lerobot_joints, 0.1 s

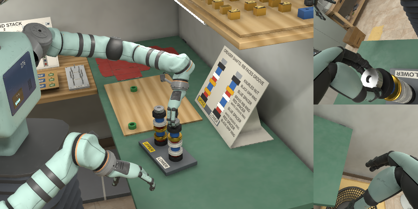R joints 21 52 -15 124 75 -90 78, 440 -221 1057, 0 34 -94, 100 0 0, 81, tips 13 -10 103, 18 89 104, 3 90 105. L joints 57 47 -52 66 135 -92 -53, 512 210 986, 1 0 -100, 17 99 0, 33, tips 14 -14 104, 21 -60 106, 5 -60 106. Torso joints 362. Base. Camera 643 -1045 1765, -13 86 -49, 99 12 -6
{"right_j1.pos": 20.7, "right_j2.pos": 51.8, "right_j3.pos": -14.9, "right_j4.pos": 124.2, "right_j5.pos": 75.0, "right_j6.pos": -89.8, "right_j7.pos": 77.7, "right_grip.pos": 100, "right_thumb_x.pos": 12.6, "right_thumb_y.pos": -10.3, "right_thumb_z.pos": 103.3, "right_index_x.pos": 17.8, "right_index_y.pos": 89.0, "right_index_z.pos": 104.3, "right_middle_x.pos": 3.4, "right_middle_y.pos": 89.6, "right_middle_z.pos": 105.3, "left_j1.pos": 56.7, "left_j2.pos": 47.2, "left_j3.pos": -52.3, "left_j4.pos": 66.4, "left_j5.pos": 134.7, "left_j6.pos": -91.5, "left_j7.pos": -52.8, "left_grip.pos": 41, "left_thumb_x.pos": 13.7, "left_thumb_y.pos": -14.1, "left_thumb_z.pos": 104.4, "left_index_x.pos": 20.6, "left_index_y.pos": -59.7, "left_index_z.pos": 105.6, "left_middle_x.pos": 5.3, "left_middle_y.pos": -59.9, "left_middle_z.pos": 105.5, "t1.pos": 362.1, "forward.pos": 0.0, "left.pos": 0.0, "turn_left.pos": 0.0}

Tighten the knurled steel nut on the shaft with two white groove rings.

{"right_j1.pos": 20.7, "right_j2.pos": 51.8, "right_j3.pos": -14.9, "right_j4.pos": 124.2, "right_j5.pos": 75.0, "right_j6.pos": -89.8, "right_j7.pos": 77.8, "right_grip.pos": 100, "right_thumb_x.pos": 12.6, "right_thumb_y.pos": -10.3, "right_thumb_z.pos": 103.3, "right_index_x.pos": 17.8, "right_index_y.pos": 89.0, "right_index_z.pos": 104.3, "right_middle_x.pos": 3.4, "right_middle_y.pos": 89.6, "right_middle_z.pos": 105.3, "left_j1.pos": 63.1, "left_j2.pos": 39.1, "left_j3.pos": -54.5, "left_j4.pos": 51.0, "left_j5.pos": 145.0, "left_j6.pos": -114.6, "left_j7.pos": -66.1, "left_grip.pos": 22, "left_thumb_x.pos": 12.8, "left_thumb_y.pos": -25.4, "left_thumb_z.pos": 102.5, "left_index_x.pos": 19.5, "left_index_y.pos": -52.7, "left_index_z.pos": 104.1, "left_middle_x.pos": 5.1, "left_middle_y.pos": -51.8, "left_middle_z.pos": 103.2, "t1.pos": 362.1, "forward.pos": 0.0, "left.pos": 0.1, "turn_left.pos": 0.0}
